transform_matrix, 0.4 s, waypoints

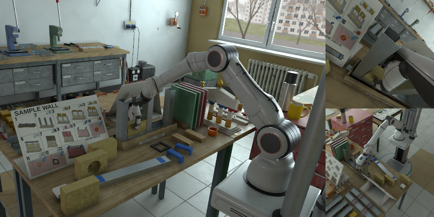R 827 -66 107, 0 -1 -100, 100 -9 0, 46, tips 21 32 176, 34 99 178, 9 99 178, -14 61 79, -31 59 72. Base. Camera -141 936 759, 56 -74 -36, -77 -63 9
matrix: 0.093 0.996 0.003 0.827 0.996 -0.093 -0.014 -0.066 -0.014 0.004 -1.000 0.107; gripper: 0.046; thumb: 0.021 0.032 0.176; index: 0.034 0.099 0.178; middle: 0.009 0.099 0.178; ring: -0.014 0.061 0.079; little: -0.031 0.059 0.072
base: 0.000 0.000 0.000

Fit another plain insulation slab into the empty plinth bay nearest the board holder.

matrix: 0.093 0.996 0.004 0.827 0.996 -0.093 -0.014 -0.066 -0.014 0.005 -1.000 0.107; gripper: 0.062; thumb: 0.021 0.024 0.176; index: 0.034 0.108 0.178; middle: 0.009 0.108 0.178; ring: -0.014 0.058 0.090; little: -0.030 0.056 0.080
